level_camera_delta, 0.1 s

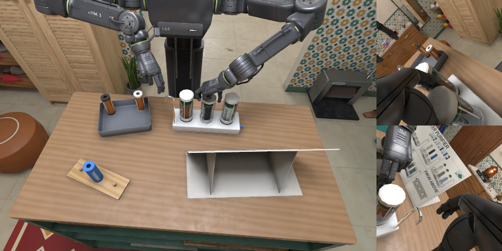R -108 526 575, 0 100 0, 52 0 -86, 70, tips 13 -2 105, 20 80 106, 6 80 106, -8 34 55, -18 33 50. L 92 612 583, 2 100 0, 98 -2 -20, 64, tips 13 0 104, 20 -77 105, 6 -77 105, -8 -35 51, -19 -34 45. Base. Camera 775, 1 80 59, 100 -2 0

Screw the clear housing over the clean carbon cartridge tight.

R500500500500500500501t500499500i500500500m500500500r500500500l500500500 L499499501500439502498t499499500i500500500m500501500r500501503l501500503 B500500500
